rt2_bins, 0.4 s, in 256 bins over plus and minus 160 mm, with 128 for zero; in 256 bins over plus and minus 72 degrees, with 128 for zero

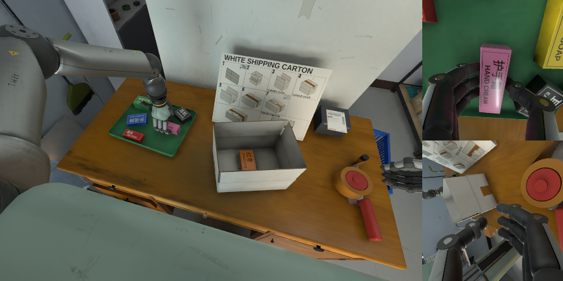R 459 -421 203, 16 75 -64, -13 -62 -77, 15, tips 0 -18 145, 23 15 146, 0 15 147, -23 15 146. L 560 343 28, -1 -1 -100, 99 -10 -1, 32, tips 0 25 144, 23 -24 146, 0 -25 146, -23 -25 146. Base. Head 15 57. Camera 122 17 697, 52 14 -84, 26 -96 0

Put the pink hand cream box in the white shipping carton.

0 128 128 128 128 128 128 225 128 128 128 128 128 128 128 128 128 128 128 128 128 128 169 128 128 124 222 128 127 128 128 131 128 128 130 128 128 130 128 128 128 128 128 128
